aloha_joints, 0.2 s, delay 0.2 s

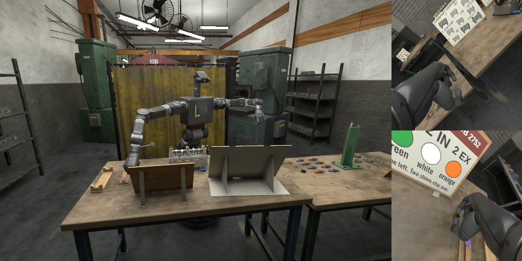R joints 70 80 -86 58 83 -37 22, 444 -727 55, 0 0 -100, 80 -60 0, 2, tips 18 34 106, 19 57 108, 7 44 63, -10 41 56, -22 41 51. L joints 43 88 -35 113 103 -57 -19, 413 359 204, 5 -4 -100, -77 63 -7, 12, tips 17 -28 107, 18 -66 108, 6 -43 74, -10 -40 66, -22 -39 60. Torso joints 289. Base. Camera 1452 -964 590, -81 53 -26, 55 84 -1
[0.742, 1.537, -0.603, 1.967, 1.800, -0.987, -0.325, 0.13, 0.017, -0.028, 0.107, 0.018, -0.066, 0.108, 0.006, -0.043, 0.074, -0.010, -0.040, 0.066, -0.022, -0.039, 0.060, 1.215, 1.397, -1.497, 1.012, 1.445, -0.645, 0.382, 0.02, 0.018, 0.034, 0.106, 0.019, 0.057, 0.108, 0.007, 0.044, 0.063, -0.010, 0.041, 0.056, -0.022, 0.041, 0.051, 0.289, 0.000, 0.000, 0.000]

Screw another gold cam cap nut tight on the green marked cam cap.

[0.743, 1.537, -0.603, 1.967, 1.800, -0.987, -0.325, 0.13, 0.017, -0.028, 0.107, 0.018, -0.066, 0.108, 0.006, -0.044, 0.073, -0.010, -0.040, 0.066, -0.022, -0.039, 0.060, 1.299, 1.594, -1.404, 1.457, 1.361, -0.815, 0.392, 0.00, 0.018, 0.038, 0.104, 0.020, 0.051, 0.104, 0.007, 0.045, 0.063, -0.011, 0.044, 0.055, -0.021, 0.041, 0.051, 0.289, 0.000, 0.000, 0.000]
